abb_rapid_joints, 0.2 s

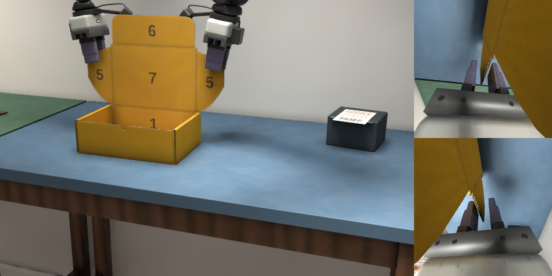R joints 68 39 -92 101 76 -70 -28, 482 -138 199, -4 17 -98, 100 2 -4, 24. L joints 86 41 -118 104 86 -53 -26, 474 180 199, -3 -18 -98, -100 -2 4, 24. Torso joints 507. Base. Camera -712 -551 413, 90 33 -30, 34 -94 0
T_ROB_R: MoveAbsJ [67.9,38.6,-91.9,101.3,76.3,-70.2,-27.7], vmax, fine, tool0;
T_ROB_R: g_MoveTo 24.0;
T_ROB_L: MoveAbsJ [86.4,40.7,-118.3,104.1,85.9,-52.8,-25.6], vmax, fine, tool0;
T_ROB_L: g_MoveTo 24.4;
Set_torso [506.7];
Set_base [0.0,0.0,0.0];

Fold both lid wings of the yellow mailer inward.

T_ROB_R: g_MoveTo 0.0;
T_ROB_L: g_MoveTo 0.4;
Set_base [0.0,-0.1,0.0];
